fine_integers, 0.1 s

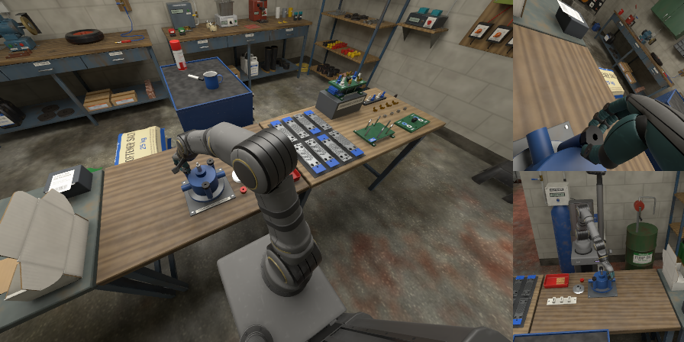R 525 185 129, -2 -1 -100, 90 44 -2, 21, tips 12 23 104, 21 56 105, 6 57 104. Base. Camera 7 125 660, 56 -28 -78, -45 -89 0
52492,18459,12885,-16497,-26596,227,2116,1205,2265,10409,2090,5557,10489,562,5724,10428,0,0,0

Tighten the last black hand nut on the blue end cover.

52545,18491,12874,-22575,-21755,31,636,1623,5271,9121,1825,4086,9984,504,4407,9927,-7,-15,-1
